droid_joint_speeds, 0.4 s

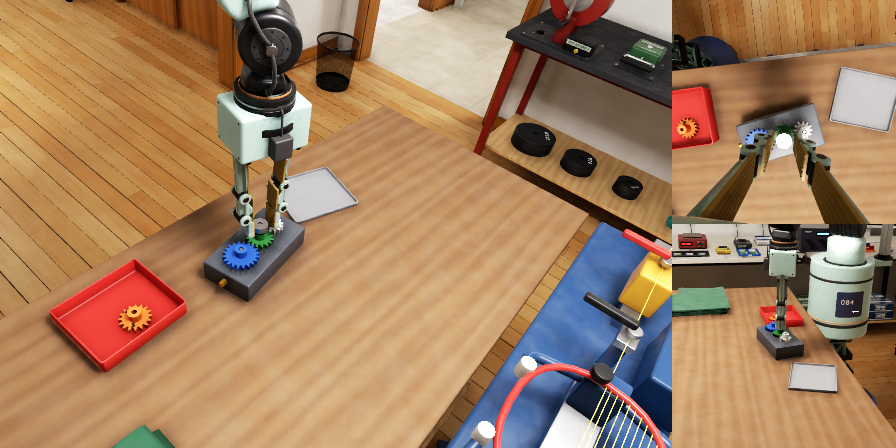R joints 38 35 119 0 26 66, 547 -408 107, 0 0 -100, 97 -25 0, 38. Torso joints 162. Camera 73 -873 736, 61 39 -68, 64 -76 13

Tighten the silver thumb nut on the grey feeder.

[0.00, 0.00, 0.00, 0.01, 0.00, -1.54, 0.78, 0.000]
